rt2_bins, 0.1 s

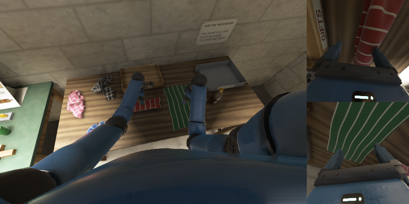R 473 -331 139, 14 0 -99, -64 77 -9, 94. L 573 -14 77, 0 0 -100, -100 0 0, 94. Base. Camera 94 -13 865, 47 -9 -88, -19 -98 0

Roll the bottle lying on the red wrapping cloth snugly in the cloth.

0 128 128 128 128 128 128 0 127 128 130 128 128 128 0 128 128 128
